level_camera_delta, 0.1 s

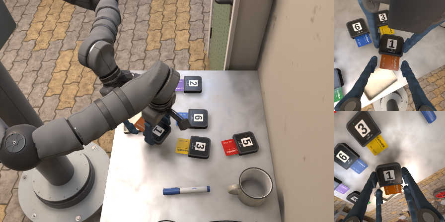R -69 814 498, -10 99 7, -58 0 -82, 68. L -121 811 533, 39 87 -28, -58 0 -82, 69. Camera 1702, -4 82 57, 100 5 0

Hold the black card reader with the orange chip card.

R500500500500500500491 L500500500500500500478
